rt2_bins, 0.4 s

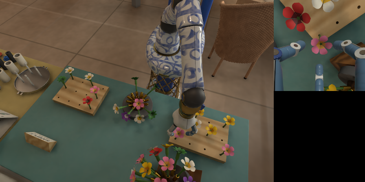R 539 192 145, 1 0 -100, 92 39 1, 62, tips 0 -39 147, 33 20 147, -34 19 147. Base. Camera 899 139 867, -55 -22 -81, -36 93 -1

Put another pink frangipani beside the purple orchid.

0 127 130 113 128 128 128 143 128 128 128 128 128 128 128 128 128 128 128 128
